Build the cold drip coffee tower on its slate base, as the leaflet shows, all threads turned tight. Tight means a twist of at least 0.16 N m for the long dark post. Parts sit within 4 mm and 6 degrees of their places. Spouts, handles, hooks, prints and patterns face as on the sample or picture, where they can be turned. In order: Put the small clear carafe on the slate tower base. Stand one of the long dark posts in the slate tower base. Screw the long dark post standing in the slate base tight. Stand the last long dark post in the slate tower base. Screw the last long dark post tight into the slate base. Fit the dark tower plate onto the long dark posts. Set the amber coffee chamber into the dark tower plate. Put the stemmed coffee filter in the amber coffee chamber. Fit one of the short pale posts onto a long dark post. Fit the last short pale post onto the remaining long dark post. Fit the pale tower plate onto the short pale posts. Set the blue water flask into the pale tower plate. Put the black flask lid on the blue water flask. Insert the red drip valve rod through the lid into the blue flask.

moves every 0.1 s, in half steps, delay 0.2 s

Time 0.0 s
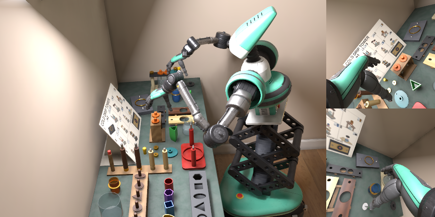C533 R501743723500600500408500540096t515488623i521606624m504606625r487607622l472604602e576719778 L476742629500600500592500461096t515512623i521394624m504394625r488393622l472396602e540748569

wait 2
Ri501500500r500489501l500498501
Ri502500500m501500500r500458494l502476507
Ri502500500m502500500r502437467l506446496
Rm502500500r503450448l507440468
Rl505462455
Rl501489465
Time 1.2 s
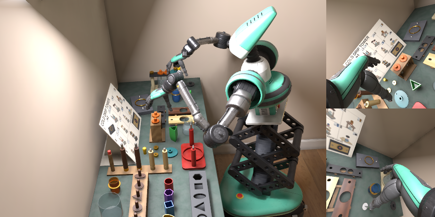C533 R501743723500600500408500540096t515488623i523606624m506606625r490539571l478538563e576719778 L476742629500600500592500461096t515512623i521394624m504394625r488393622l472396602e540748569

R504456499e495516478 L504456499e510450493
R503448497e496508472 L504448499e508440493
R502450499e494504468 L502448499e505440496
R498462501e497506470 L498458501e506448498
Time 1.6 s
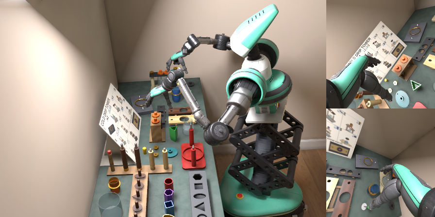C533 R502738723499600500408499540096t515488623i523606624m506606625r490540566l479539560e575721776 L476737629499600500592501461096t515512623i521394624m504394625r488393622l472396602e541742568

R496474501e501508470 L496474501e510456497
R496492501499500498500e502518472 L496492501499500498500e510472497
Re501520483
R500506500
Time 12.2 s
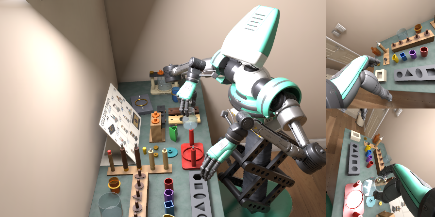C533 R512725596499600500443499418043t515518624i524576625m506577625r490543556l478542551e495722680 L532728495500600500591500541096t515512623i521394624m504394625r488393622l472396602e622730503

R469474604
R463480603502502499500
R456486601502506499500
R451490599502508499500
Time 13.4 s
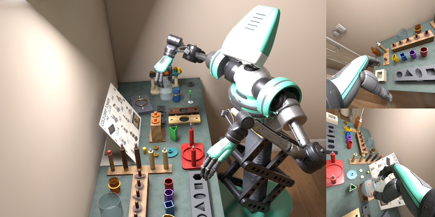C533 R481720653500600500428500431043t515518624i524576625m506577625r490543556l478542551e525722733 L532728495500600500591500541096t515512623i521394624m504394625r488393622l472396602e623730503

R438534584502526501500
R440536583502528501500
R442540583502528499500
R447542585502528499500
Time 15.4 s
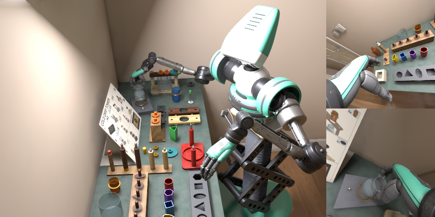C533 R439770733500600500402500521043t515518624i524576625m506577625r490543556l478542551e541753727 L532728495500600500591500541096t515512623i521394624m504394625r488393622l472396602e623730503

hold
hold
R500500500
R500504500502500499500
R502508499
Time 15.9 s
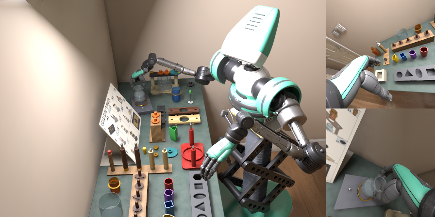C533 R439770732500600500402500521043t515518624i524576625m506577625r490543556l478542551e541753727 L532728495500600500591500541096t515512623i521394624m504394625r488393622l472396602e623730503

R502510499501500498500
R502508499501500498500
R502508499501500498500
R504510499501500498500
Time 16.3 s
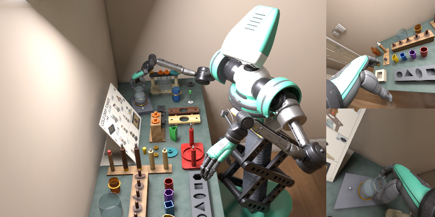C533 R439772732501600501402501521043t515518624i524576625m506577625r490543556l478542551e541753727 L532728495500600500591500541096t515512623i521394624m504394625r488393622l472396602e623730503

R504510499
R502510499502500499500
R500510500
R500510500e503498503
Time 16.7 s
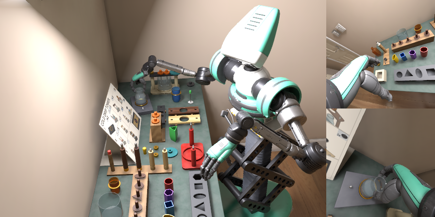C533 R440775732503600502402502521043t515518624i524576625m506577625r490543556l478542551e542754726 L532728495500600500591500541096t515512623i521394624m504394625r488393622l472396602e623730503

R500508500
R500508500
R502510499
R502512499
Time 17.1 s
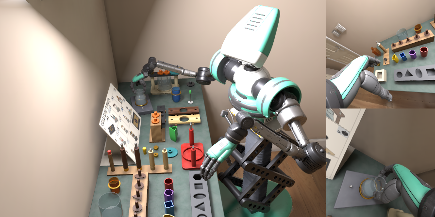C533 R440777732503600502402502521043t515518624i524576625m506577625r490543556l478542551e543754727 L532728495500600500591500541096t515512623i521394624m504394625r488393622l472396602e623730503

R500498500
hold
hold
Rt503517497i498493500l500500499
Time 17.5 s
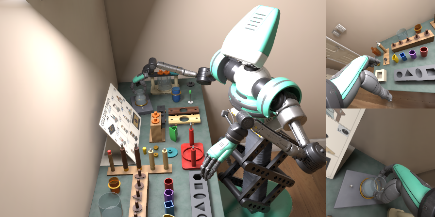C533 R440777732503600502402502521043t515518624i524576625m506577625r490543556l478542551e543754727 L532728495500600500591500541096t515512623i521394624m504394625r488393622l472396602e623730503

hold
hold
Rt501517497
Rt500508499i500497500m500496499
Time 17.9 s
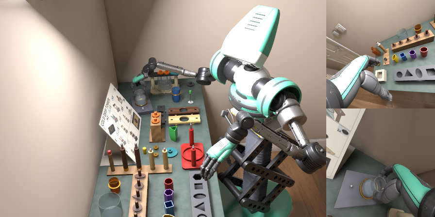C533 R440777732503600502402502521043t516518624i523576626m506576625r490543556l478542551e543754727 L532728495500600500591500541096t515512623i521394624m504394625r488393622l472396602e623730503

Rt499500500i501500500m500501500
Rt500499500i500501500
Rt500499500i500502500m500502500
Rt500498500i499503500m500502500
R500500500t500497500i500504500m500503500
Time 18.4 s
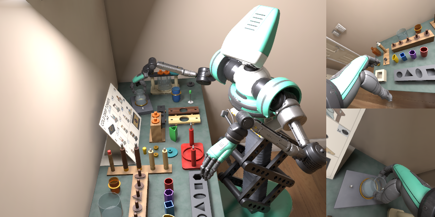C533 R440777732503600502402502521046t515516624i524577626m506578625r490543556l478542551e543754727 L532728495500600500591500541096t515512623i521394624m504394625r488393622l472396602e623730503

Rt500492500i500506500m500506500r500499502l500500503
Rt500494500r500498506l500499503
Rr500498504l501498506
Rr500497504l501499503
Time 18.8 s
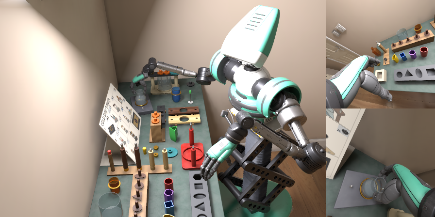C533 R440777732503600502402502521054t515512625i523582626m506582625r490543556l478541551e543754727 L532728495500600500591500541096t515512623i521394624m504394625r488393622l472396602e623730503

R500488500r500498504l501498503
R500470500t500501500i500502500r500500505l501499504
R501454483t500507500i500496500m500494501
R504446457500498500500t500510500i500490500m500490501
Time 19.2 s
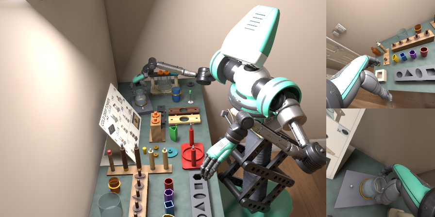C533 R440776732503600502402502521061t515509624i523585626m506585625r490539563l479539557e542753727 L532728495500600500591500541096t515512623i521394624m504394625r488393622l472396602e623730503

R504448430500496500500t500504500m500495500
R502454410500494500500t500503500i500496500m500495500
R501462399498490501500i500498499m500498499
R501468395498488501500t500507499i500496499m500495499r500500499l500501499
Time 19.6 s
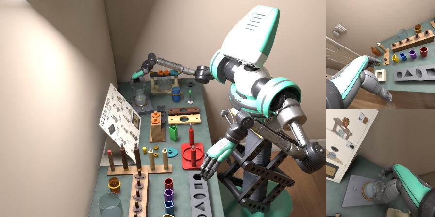C533 R440765721502600503402502519046t515516625i523576626m506577626r490540566l479539560e539751727 L532728495500600500591500541096t515512623i521394624m504394625r488393622l472396602e623730503

R499472394498488499500t499500500i500499500m500499500r500500501l500501500
R498476392498488499500t500506499i500497500m500497500r500500499l500500499
R498480392498488501500t500499500i500501500m500501500r500500501l500500501
R500482391498486501500
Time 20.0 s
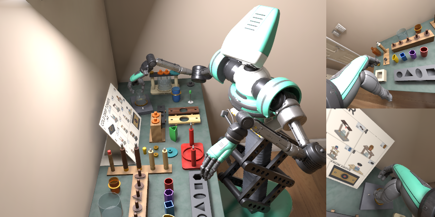C533 R440758699502600502401502511040t515519624i523574625m506574625r490540566l479540559e531748725 L532728495500600500591500541096t515512623i521394624m504394625r488393622l472396602e623730503

R500482391498486501500
R500486391498486501500
R500488391498486501500
R500488391498486501500
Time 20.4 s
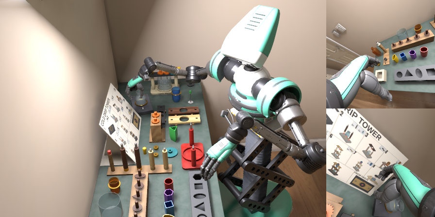C533 R440755675502600502400502501040t515519624i523574625m506574625r490540566l479539560e522747718 L532728495500600500591500541096t515512623i521394624m504394625r488393622l472396602e623730503

R500488391498488501500
R502492391498488501500
R504492390498486501500
R504494390498486501500
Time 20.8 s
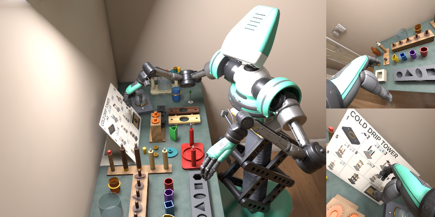C533 R440752651501600502400502491040t515519624i523574625m506574625r490540566l479539560e512748704 L532728495500600500591500541096t515512623i521394624m504394625r488393622l472396602e623730503

R504494390498486501500
R506496389498488501500
R508498389499488502500
R508498391499488502500
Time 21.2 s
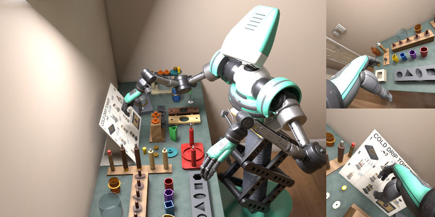C533 R441751627501600501402502481040t515519624i523574625m506574625r490540566l479539560e506748688 L532728495500600500591500541096t515512623i521394624m504394625r488393622l472396602e623730503

R509498393498488501500
R511500392498488501500
R513502392498488501500
R514504395499488502500
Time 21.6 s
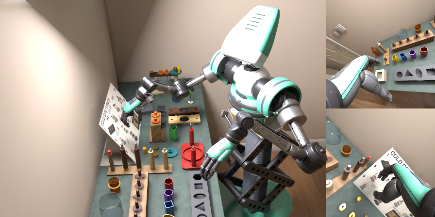C533 R442751604501600501404501472040t515519624i523574625m506574625r490540566l479539560e503745671 L532728495500600500591500541096t515512623i521394624m504394625r488393622l472396602e623730503

R515504412499490502500e500482444
R512502436498492501500e500484460
R508500464
R504500486498498501500
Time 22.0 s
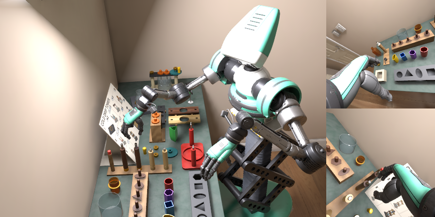C533 R445752583500600501406500465040t515519624i523574625m506574625r490540566l479539560e502742658 L532728495500600500591500541096t515512623i521394624m504394625r488393622l472396602e623729503

hold
hold
hold
hold
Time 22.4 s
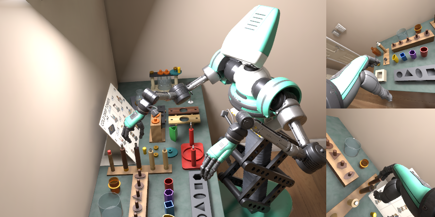C533 R446752579500600500407500463040t515519624i523574625m506574625r490540566l479539560e503741657 L532728495500600500591500541096t515512623i521394624m504394625r488393622l472396602e623729503

hold
R503516503
R504532505
R504544505
R501546504
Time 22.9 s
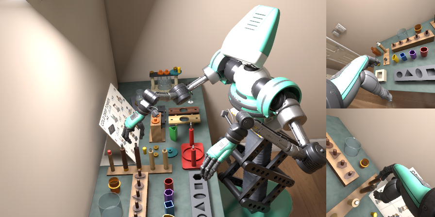C533 R446754580500600500407500463040t515519624i523574625m506574625r490540566l479539560e503742658 L532728495500600500591500541096t515512623i521394624m504394625r488393622l472396602e623729503

R501548502
R501546502t500502500i500498500m500498500
R502540501t500503500i500499500m500499500r500500499l500500499
R502532499t501509499i500496499m500497499r500500497l500500498
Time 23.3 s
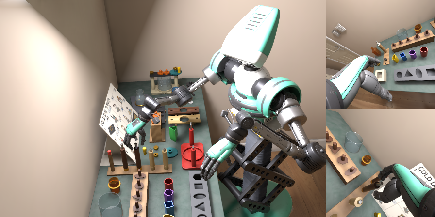C533 R446765581500600500407500463040t515519624i523574625m506574625r490540566l479539560e506748661 L532728495500600500591500541096t515512623i521394624m504394625r488393622l472396602e623729503

R500516500t500501500i500499500m500500501r500500499l500499500
R500506500t500506499i500497500m500497500r500500499l500500499
Rt499497501i500500501m500500501r500500502l500500501
Rt499500501i500499500m500498500r500500501
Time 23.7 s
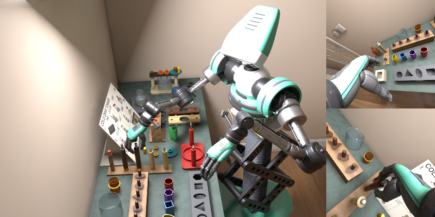C533 R447770581500600500407500463033t516524624i523572625m506573625r490540565l478539559e507750661 L532728495500600500591500541096t515512623i521394624m504394625r488393622l472396602e623729503

Rt500504501i500494500m500493500
Rt500505500i500490500m500489500
Rt500506500i500495500m500495500
Rt500505500i500495500m500496500
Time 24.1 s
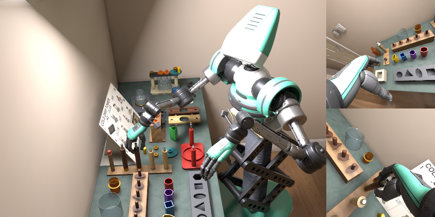C533 R447770581500600500407500463023t515528625i523565625m506565625r490540566l478539560e507750661 L532728495500600500591500541096t515512623i521394624m504394625r488393622l472396602e623729503

Rt500506498i500499499m500498498l501500499
Rt501512496i499495498m500494497r500500497l501500497
Rt501514495i499494498m500493497
Rt501510497i499496499m500494498r500500497l501500497
Rt500510497i500495499m499493498r500500497l501500498
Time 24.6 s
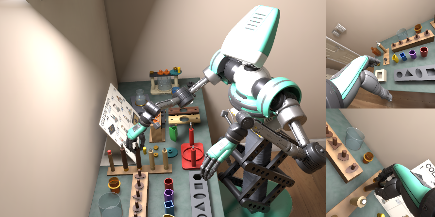C533 R447770580500600500407500463018t515530624i523563625m506564625r490540564l479539558e507750661 L532728495500600500591500541096t515512623i521394624m504394625r488393622l472396602e623729503

Rr500500497l501500498
Rr500500497l500500498
hold
Rr500501497l500500498
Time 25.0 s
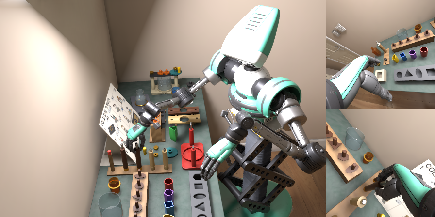C533 R447770580500600500407500463018t515530624i524562625m506564625r490540561l479539555e507750661 L532728495500600500591500541096t515512623i521394624m504394625r488393622l472396602e623729503

hold
hold
R501496502i499496499r499501499l500501499
hold
hold
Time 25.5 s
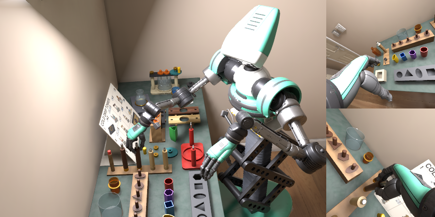C533 R447770581500600500407500463018t515530624i524562625m506564625r490541557l479540552e507750661 L532728495500600500591500541096t515512623i521394624m504394625r488393622l472396602e623729503

Rr500501499l500501499
hold
R500488500
R500470500
R500456506500502500500
R502454520500508500500
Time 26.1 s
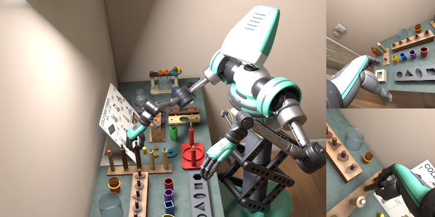C533 R446767581500600500407500463018t515530624i524562625m506564625r490542556l478541551e506749661 L532728495500600500591500541096t515512623i521394624m504394625r488393622l472396602e623729503

R499458544500514500500t501512497i499495498m500493497r500501499l500501500
R497466574502520499500t501514496i499494498m500492497
R496474597502522499500t501516495i499493497m500491496e494504562
R497478606500522500500i499493498
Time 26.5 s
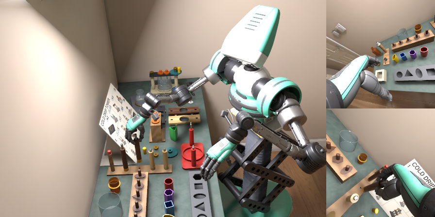C533 R446758590500600500404500472017t515530624i524562625m506564625r490543556l478542551e505748665 L532728495500600500591500541096t515512623i521394624m504394625r488393622l472396602e623729503

R495484608500520500500
R495486608502520499500m500491496
R498490609501520498500
R498492609501518498500
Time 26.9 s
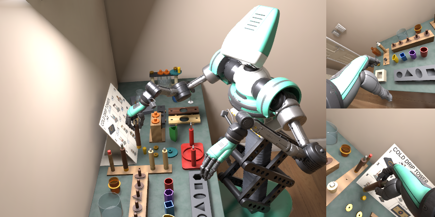C533 R445755610499600500401499486017t515530624i524562625m506563625r490543556l478542551e505749677 L532728495500600500591500541096t515512623i521394624m504394625r488393622l472396602e622730503

R495494608502518499500
R495494608500518500500
R495496608500516500500
R495496608502516499500e529490575
